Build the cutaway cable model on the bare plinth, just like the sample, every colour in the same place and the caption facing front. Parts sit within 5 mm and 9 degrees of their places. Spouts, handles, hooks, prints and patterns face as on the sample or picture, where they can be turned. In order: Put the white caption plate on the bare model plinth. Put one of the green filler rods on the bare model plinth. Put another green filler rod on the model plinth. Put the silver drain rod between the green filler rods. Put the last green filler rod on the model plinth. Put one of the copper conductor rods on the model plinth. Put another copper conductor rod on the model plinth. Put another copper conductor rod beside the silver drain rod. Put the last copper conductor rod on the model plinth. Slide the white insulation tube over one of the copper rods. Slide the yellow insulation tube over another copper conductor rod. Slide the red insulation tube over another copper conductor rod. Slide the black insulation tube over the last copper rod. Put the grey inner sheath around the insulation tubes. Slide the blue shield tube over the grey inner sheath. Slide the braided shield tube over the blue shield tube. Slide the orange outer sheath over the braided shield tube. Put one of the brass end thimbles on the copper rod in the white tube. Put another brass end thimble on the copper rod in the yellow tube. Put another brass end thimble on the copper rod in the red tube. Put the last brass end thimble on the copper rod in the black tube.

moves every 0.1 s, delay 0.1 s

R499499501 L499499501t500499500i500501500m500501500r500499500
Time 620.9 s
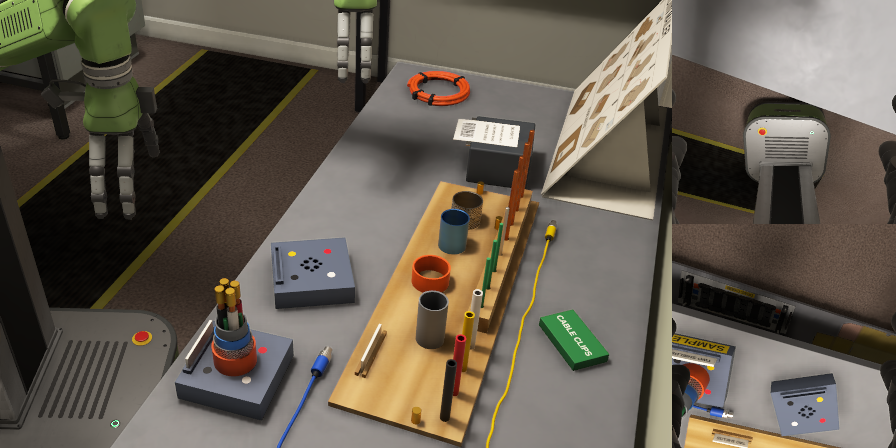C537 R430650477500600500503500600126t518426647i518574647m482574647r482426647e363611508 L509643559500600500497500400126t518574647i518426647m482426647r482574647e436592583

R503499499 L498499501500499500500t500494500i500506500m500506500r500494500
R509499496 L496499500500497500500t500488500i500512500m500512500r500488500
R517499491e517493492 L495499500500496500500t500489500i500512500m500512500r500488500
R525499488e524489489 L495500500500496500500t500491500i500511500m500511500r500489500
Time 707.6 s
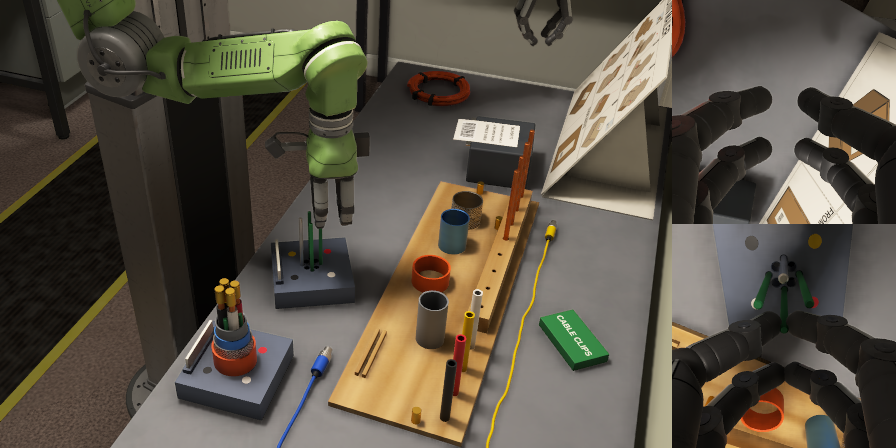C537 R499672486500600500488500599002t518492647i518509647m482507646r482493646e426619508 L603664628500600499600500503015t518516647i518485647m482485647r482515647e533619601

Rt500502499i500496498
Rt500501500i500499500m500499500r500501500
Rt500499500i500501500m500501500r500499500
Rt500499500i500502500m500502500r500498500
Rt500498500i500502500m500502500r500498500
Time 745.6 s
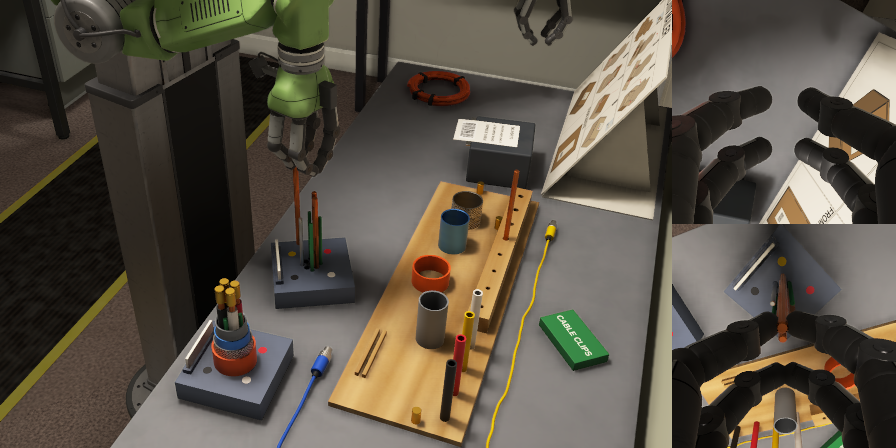C537 R490650486501600500561499579002t518491647i518509647m482505646r482495646e420608511 L603664628500600499600500503015t518516647i518485647m482485647r482515647e533619601

R499502499500501500500
hold
R499501499
hold
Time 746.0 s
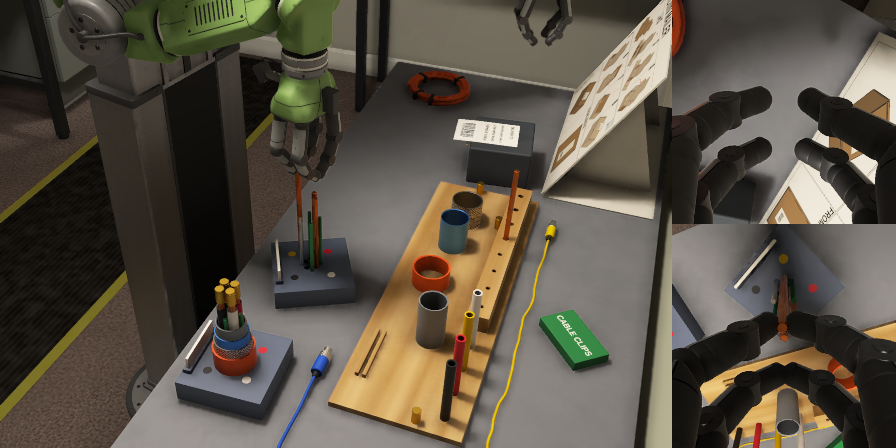C537 R491651485500600500562500578002t518491647i518509647m482505646r482495646e421608510 L603664628500600499600500503015t518516647i518485647m482485647r482515647e533619601

hold
hold
R500502498
R502505497
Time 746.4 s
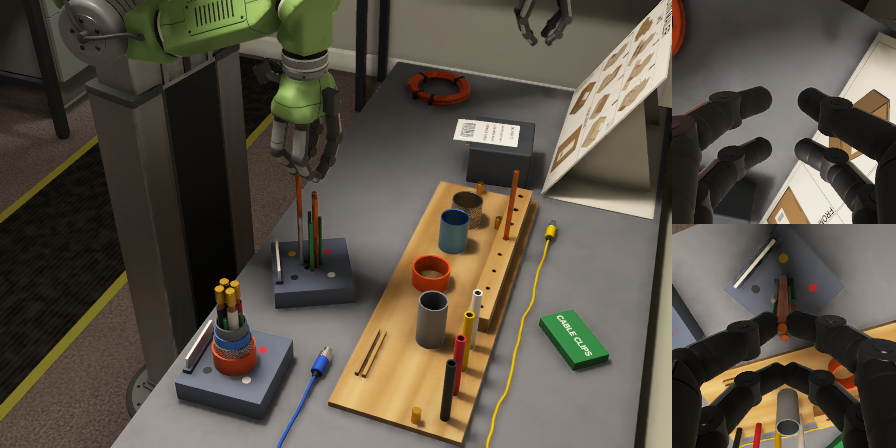C537 R491651485500600500562500578002t518491647i518509647m482505646r482495646e421608510 L603664628500600499600500503015t518516647i518485647m482485647r482515647e533619601

R503506496
R503506495
R502506497
R500505499
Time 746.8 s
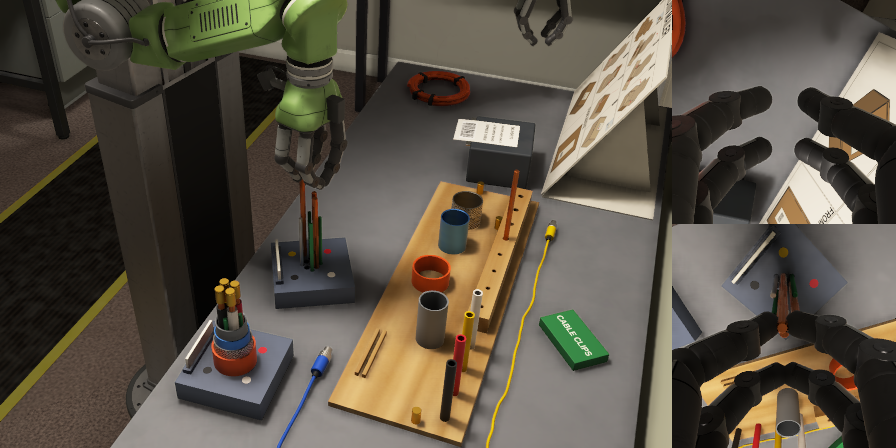C537 R493653484500600500562500578002t518491647i518509647m482505646r482495646e423610510 L603664628500600499600500503015t518516647i518485647m482485647r482515647e533619601

R499505500
R498505500
R498504500
R498503500
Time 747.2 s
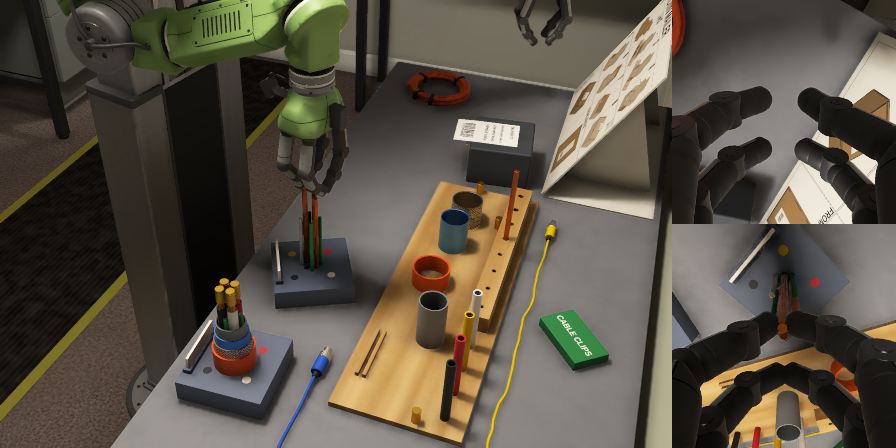C537 R493656483500600500562500578002t518491647i518509647m482505646r482495646e423611510 L603664628500600499600500503015t518516647i518485647m482485647r482515647e533619601

R498502499
hold
hold
hold
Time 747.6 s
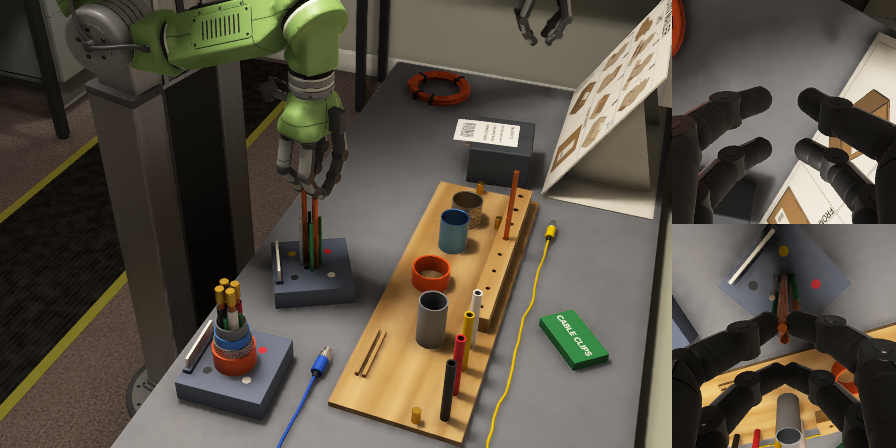C537 R493657483500600500562500578002t518491647i518509647m482505646r482495646e423611510 L603664628500600499600500503015t518516647i518485647m482485647r482515647e533619601

R499502500
R499505500
R498507501
R497507501
R497507501
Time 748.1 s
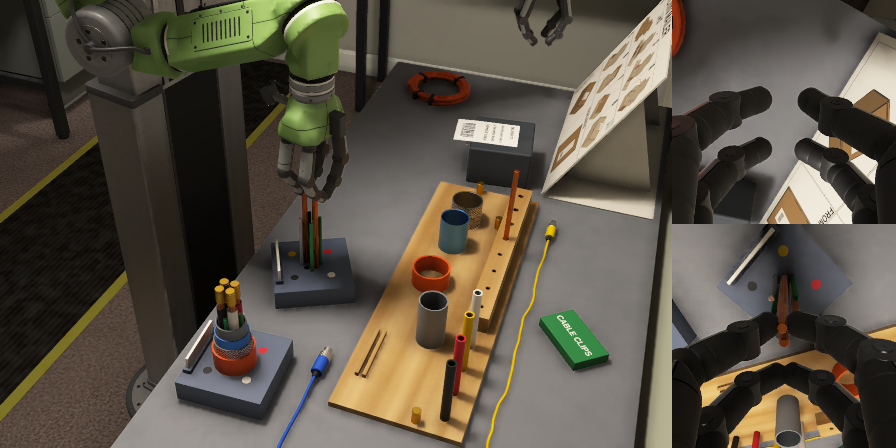C537 R493659484500600500562500578002t518491647i518509647m482505646r482495646e422612510 L603664628500600499600500503015t518516647i518485647m482485647r482515647e533619601

R498507501
R498507500
R498505500
hold
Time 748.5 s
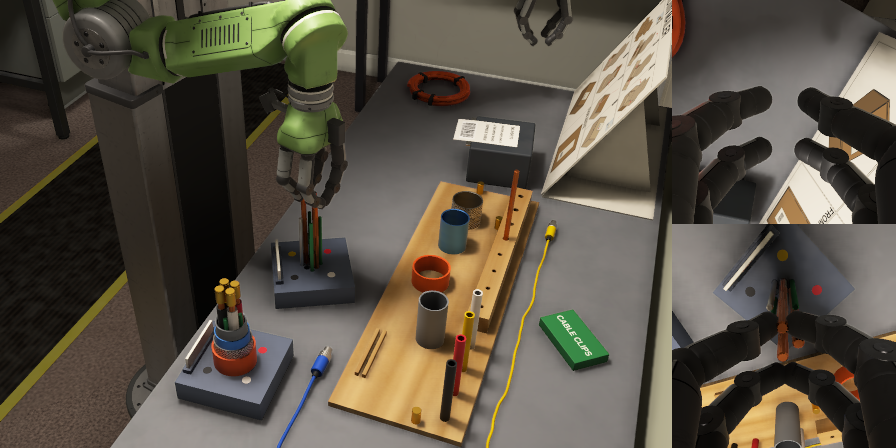C537 R493662484500600500562500578002t518491647i518509647m482505646r482495646e421613510 L603664628500600499600500503015t518516647i518485647m482485647r482515647e533619601

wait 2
R499500499t500508496i500488494m500489495r500511495
Rt500499500i500499500m500499500r500501500
Ri500501500m500501500r500499500
R498499500t500499500i500502500m500501500r500499500
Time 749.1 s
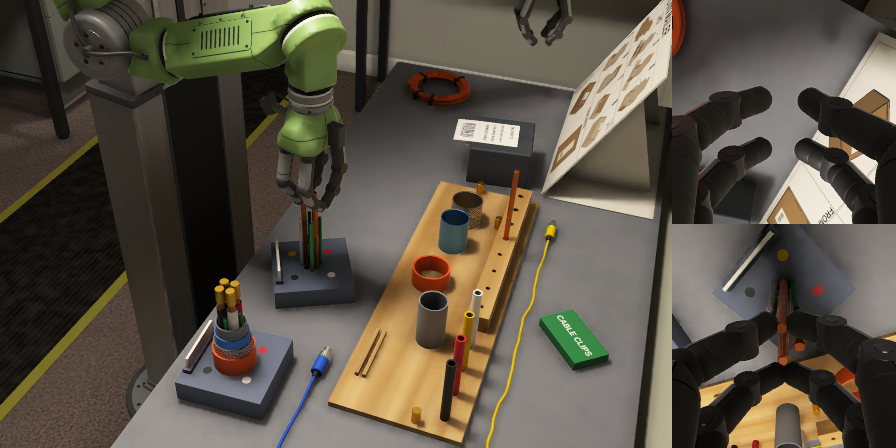C537 R493663484500600500562500578004t518489647i518509647m482506646r482494646e421613510 L603664628500600499600500503015t518516647i518485647m482485647r482515647e533619601

Rt500499499m500502499r500498499
Rt500498499i500502499m500502499r500498499
Rt500493500i500507500m500509500r500491500
Ri500507500m500509501r500491501
Rt500496500m500508501r500492501
